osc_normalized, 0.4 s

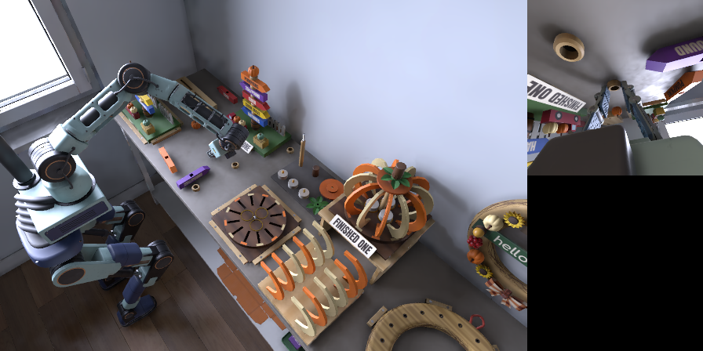R 531 -108 26, 1 62 -78, -100 0 -1, 28. Base. Camera 95 -972 1053, 39 49 -78, 77 -63 -1

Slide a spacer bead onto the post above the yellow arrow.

[-0.014, 0.038, 0.181, 0.000, 0.000, 0.000, 0.76, 0.000, 0.000, 0.000]
